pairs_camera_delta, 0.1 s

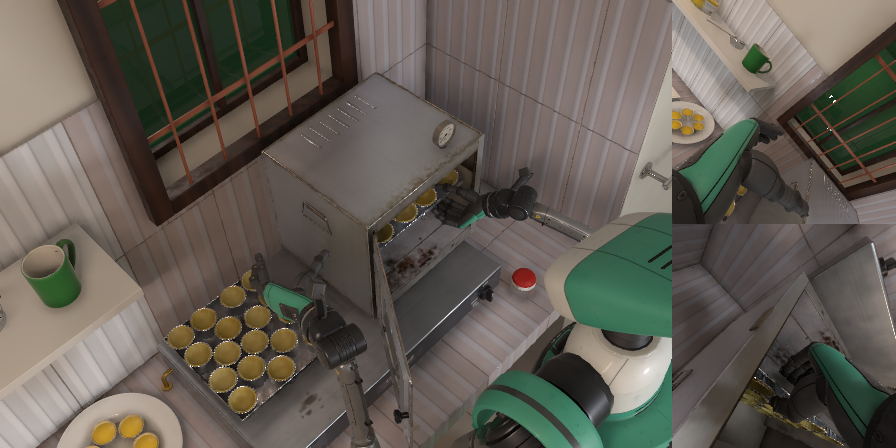R 248 -73 1819, -87 -40 27, -3 60 80, 18, tips 15 24 124, 21 58 126, 4 57 127, -12 58 122, -28 59 109. L -78 60 1313, 10 -65 76, 97 -9 -21, 96, tips 15 12 123, 21 -106 124, 4 -106 125, -13 -107 122, -28 -104 102. Camera 2464, -8 -64 -76

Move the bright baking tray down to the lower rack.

R: position x=-1 y=-3 z=-2 rotation rx=+2.3 ry=-2.7 rz=+2.4 grip=-14 thumb thumb_x=+2 thumb_y=+14 thumb_z=-4 index index_x=+0 index_y=-6 index_z=-3 middle middle_x=+0 middle_y=-4 middle_z=-3 ring ring_x=+0 ring_y=-6 ring_z=+0 little little_x=+0 little_y=-6 little_z=+0 | L: position x=+0 y=+0 z=-1
